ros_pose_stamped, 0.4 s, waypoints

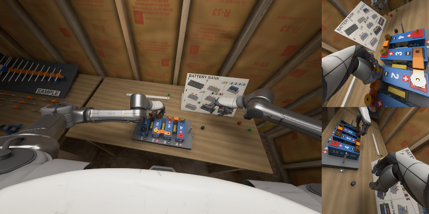R 506 -300 193, 1 0 -100, 55 83 1, 29, tips 15 28 134, 26 73 135, 7 73 135, -11 44 71. L 496 57 127, 0 1 -100, -60 80 1, 14, tips 16 -36 133, 26 -66 135, 6 -65 135, -11 -45 63. Base. Head 5 55. Camera 126 7 761, 57 5 -82, 9 -100 0
right_pose: {position: {x: 0.5056, y: -0.2998, z: 0.1934}, orientation: {x: 0.290, y: 0.957, z: 0.002, w: 0.003}}
right_gripper: {position: 0.0286}
right_thumb: {thumb_x: 0.0149, thumb_y: 0.0283, thumb_z: 0.1344}
right_index: {index_x: 0.0257, index_y: 0.0731, index_z: 0.1352}
right_middle: {middle_x: 0.0066, middle_y: 0.0730, middle_z: 0.1352}
right_ring: {ring_x: -0.0109, ring_y: 0.0436, ring_z: 0.0712}
left_pose: {position: {x: 0.4957, y: 0.0566, z: 0.1273}, orientation: {x: -0.316, y: 0.949, z: 0.005, w: 0.004}}
left_gripper: {position: 0.0142}
left_thumb: {thumb_x: 0.0161, thumb_y: -0.0355, thumb_z: 0.1334}
left_index: {index_x: 0.0262, index_y: -0.0665, index_z: 0.1350}
left_middle: {middle_x: 0.0061, middle_y: -0.0654, middle_z: 0.1346}
left_ring: {ring_x: -0.0107, ring_y: -0.0446, ring_z: 0.0626}
base: {forward: 0.0000, left: 0.0000, turn_left: 0.000}
head: {pan: 0.093, tilt: 0.961}

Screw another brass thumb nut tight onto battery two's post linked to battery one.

right_pose: {position: {x: 0.5055, y: -0.3004, z: 0.1932}, orientation: {x: 0.290, y: 0.957, z: 0.002, w: 0.003}}
right_gripper: {position: 0.0285}
right_thumb: {thumb_x: 0.0151, thumb_y: 0.0283, thumb_z: 0.1344}
right_index: {index_x: 0.0260, index_y: 0.0734, index_z: 0.1357}
right_middle: {middle_x: 0.0064, middle_y: 0.0736, middle_z: 0.1352}
right_ring: {ring_x: -0.0110, ring_y: 0.0436, ring_z: 0.0704}
left_pose: {position: {x: 0.4955, y: 0.0566, z: 0.1263}, orientation: {x: 0.069, y: 0.998, z: 0.003, w: -0.001}}
left_gripper: {position: 0.0004}
left_thumb: {thumb_x: 0.0170, thumb_y: -0.0530, thumb_z: 0.1276}
left_index: {index_x: 0.0241, index_y: -0.0571, index_z: 0.1320}
left_middle: {middle_x: 0.0061, middle_y: -0.0574, middle_z: 0.1316}
left_ring: {ring_x: -0.0107, ring_y: -0.0472, ring_z: 0.0599}
base: {forward: -0.0001, left: 0.0002, turn_left: 0.001}
head: {pan: 0.095, tilt: 0.961}
